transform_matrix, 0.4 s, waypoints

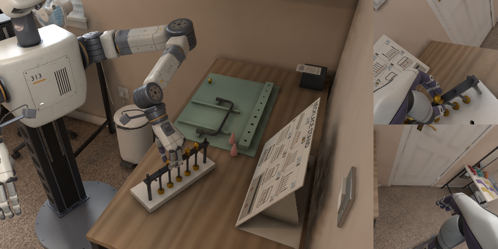R 443 -298 241, 0 0 -100, 91 -41 0, 96, tips 15 -12 123, 21 106 124, 4 106 125, -13 107 122, -28 104 102. L 574 111 140, 0 0 -100, -100 8 0, 21, tips 15 -28 124, 24 -64 125, 7 -64 125, -9 -41 61, -22 -40 55. Base. Camera 1135 -402 897, -54 57 -62, 73 68 -1
right matrix: 0.412 0.911 -0.002 0.443 0.911 -0.412 -0.005 -0.298 -0.005 0.001 -1.000 0.241; gripper: 0.096; thumb: 0.015 -0.012 0.123; index: 0.021 0.106 0.124; middle: 0.004 0.106 0.125; ring: -0.013 0.107 0.122; little: -0.028 0.104 0.102
left matrix: -0.081 -0.997 0.000 0.574 -0.997 0.081 0.002 0.111 -0.002 0.000 -1.000 0.140; gripper: 0.021; thumb: 0.015 -0.028 0.124; index: 0.024 -0.064 0.125; middle: 0.007 -0.064 0.125; ring: -0.009 -0.041 0.061; little: -0.022 -0.040 0.055
base: 0.000 0.000 0.000

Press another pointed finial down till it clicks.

right matrix: 0.412 0.911 -0.002 0.443 0.911 -0.412 -0.005 -0.299 -0.005 0.001 -1.000 0.241
left matrix: -0.081 -0.997 0.001 0.574 -0.997 0.081 0.002 0.111 -0.002 0.000 -1.000 0.150; gripper: 0.022; thumb: 0.016 -0.028 0.124; index: 0.023 -0.065 0.125; middle: 0.007 -0.066 0.125; ring: -0.009 -0.040 0.065; little: -0.022 -0.040 0.059
